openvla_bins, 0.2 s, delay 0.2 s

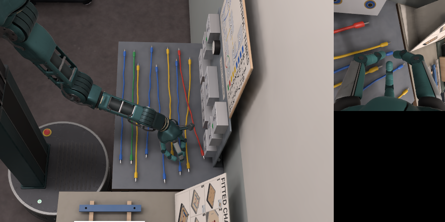R 48 179 1657, 34 85 41, -63 53 -57, 22, tips 0 -19 153, 17 10 153, -17 10 153. Base. Camera 2428, 6 -45 -89

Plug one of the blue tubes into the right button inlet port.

128 129 128 128 128 128 38 128 128 128 128 128 128 128 128 128 128 128 128
